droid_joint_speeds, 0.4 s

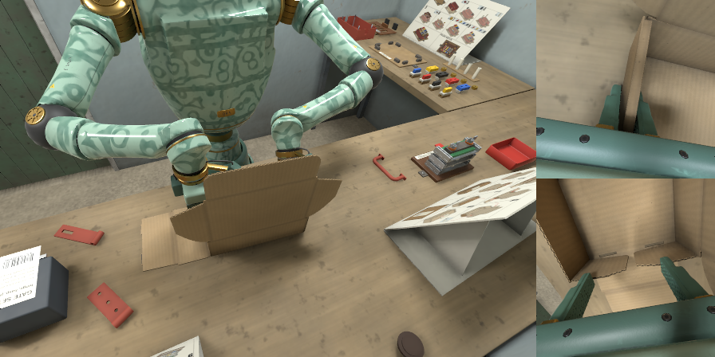R joints 68 35 -66 100 111 -123 17, 476 -172 84, -2 0 -100, 99 -11 -2, 88. L joints 74 27 -96 105 56 -86 109, 517 68 30, 56 -7 -82, -11 -99 1, 14. Torso joints 322. Base. Camera 880 -206 624, -59 31 -74, 40 91 6

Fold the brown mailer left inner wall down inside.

[0.00, 0.00, 0.00, 0.00, 0.00, 0.00, 0.00, 0.20, -0.03, 0.00, 0.00, -0.02, -0.05, 0.02, 0.00, 0.92, 0.001, 0.000, 0.000, 0.000]
